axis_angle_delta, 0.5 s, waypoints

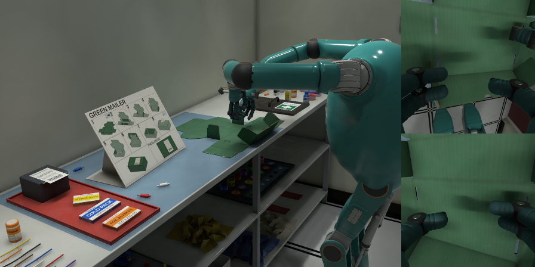R 566 -30 68, 10 35 -93, 6 -93 -35, 51, tips 0 -31 129, 12 30 131, -12 43 136. L 507 93 127, 1 -33 -94, 3 -94 33, 44, tips 0 31 130, 12 -30 131, -12 -30 131. Base. Camera -391 1674 709, 54 -77 -34, -82 -56 -4

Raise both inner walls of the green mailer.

right position: -1.1 -6.0 4.1; rotation: -0.84 0.55 -0.01 5.6; gripper: 4.5; index: 0.0 0.0 0.0; middle: 0.0 -1.3 -0.5
left position: 2.5 11.4 -3.5; rotation: 1.00 0.01 0.00 10.5; gripper: 4.4; thumb: 0.0 0.0 0.0; index: 0.0 0.1 0.0; middle: 0.0 0.0 0.0
base: 0.0 0.0 0.0
